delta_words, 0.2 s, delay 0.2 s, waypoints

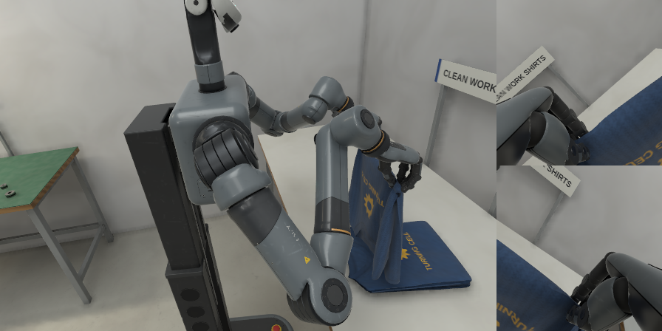R 328 449 618, 14 99 3, 99 -14 5, 2, tips 18 34 124, 24 53 126, 6 52 124, -13 47 121. L 325 450 821, 14 99 0, -99 14 -2, 5, tips 13 -32 124, 24 -53 126, 6 -54 125, -13 -50 122. Base. Camera 1655, -5 51 86, 99 11 0

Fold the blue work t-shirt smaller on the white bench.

R tipleft 1 close 2t501521492i499487494m500494497r500500500 L up 1 tipaway 0 close 5t506478492i499512495m500508496r501502498 B500500452
